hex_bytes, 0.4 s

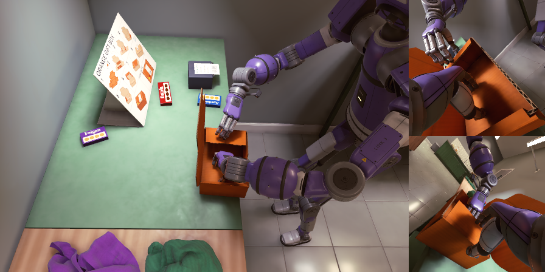R 127 883 764, -38 87 -32, -10 -38 -92, 59, tips 15 10 125, 21 85 126, 4 84 125, -13 84 121. L 117 955 621, -23 97 2, -3 2 -100, 52, tips 14 -16 124, 20 -83 125, 4 -83 125, -12 -85 122. Base. Camera 1773, 5 77 64, 100 -6 0

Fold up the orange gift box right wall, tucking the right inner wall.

84F7B58D89F973C73388B8058D37EC7FF7B47FE8007C07F98017E280080080080080080080067F8008008007FC7F18018007F3801800800800800800800
